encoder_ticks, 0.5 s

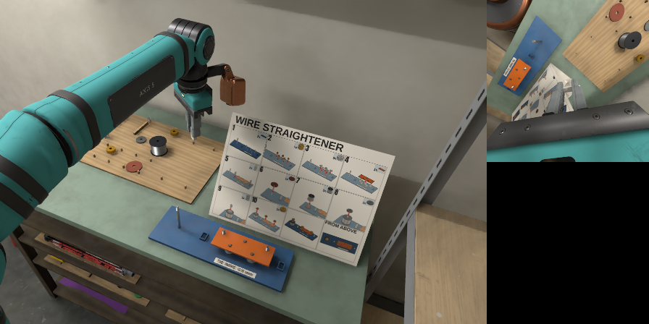R joints 24 3 86 0 90 34, 640 -251 255, 1 0 -100, 84 54 1, 15. Camera -41 -347 763, 74 -4 -67, 1 -100 7
2316,2086,3028,2052,3073,2432,15

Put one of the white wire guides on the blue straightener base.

2456,2023,3095,2048,3076,2484,8
